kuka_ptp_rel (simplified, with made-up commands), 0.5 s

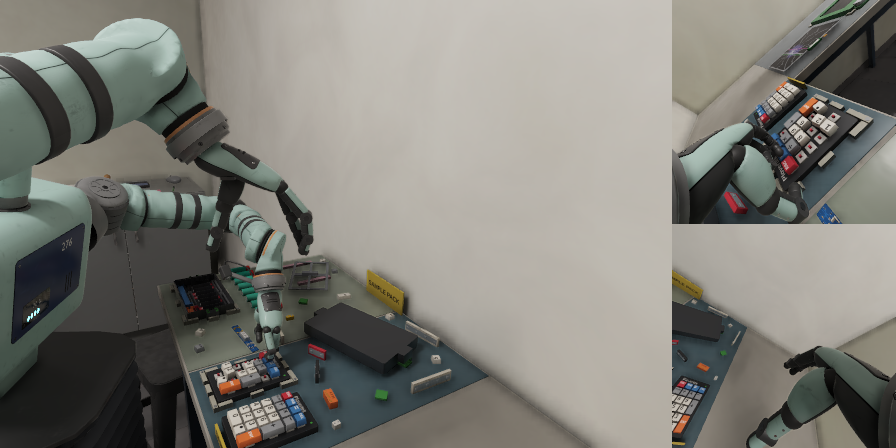R joints 129 83 -73 116 -120 108 -152, 480 -200 1139, 0 0 -100, 100 0 0, 81, tips 13 -10 103, 18 89 104, 3 90 105. L joints 75 53 -60 113 101 -70 26, 456 44 828, -15 2 -99, -36 93 7, 26, tips 13 -11 92, 14 -63 93, 6 -36 62. Torso joints 153. Base. Camera 524 -631 1297, 9 95 -30, 100 -9 2

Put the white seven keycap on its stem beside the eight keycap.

R: PTP_REL {A1 0.19, A2 0.10, A3 0.11, A4 0.48, A5 -0.01, A6 0.24, A7 0.28}
L: PTP_REL {A1 2.68, A2 9.11, A3 3.57, A4 4.36, A5 6.91, A6 -1.66, A7 2.34}
L: GRIP(59.8)
L: SET_thumb({thumb_x -0.4, thumb_y 14.6, thumb_z 7.7})
L: SET_index({index_x 1.2, index_y -4.8, index_z 4.3})
